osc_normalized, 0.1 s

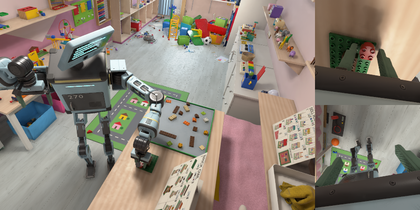R 400 -164 426, 0 0 -100, 0 -100 0, 110. L 567 330 26, -1 1 -100, -53 -85 0, 43. Base. Camera 1216 213 1081, -73 21 -65, 21 97 8

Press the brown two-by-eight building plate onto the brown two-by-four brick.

[0.000, 0.000, 0.000, 0.000, 0.000, 0.000, -1.00, -0.001, -0.001, 0.038, 0.000, 0.000, 0.000, 0.21, 0.000, 0.000, 0.000]
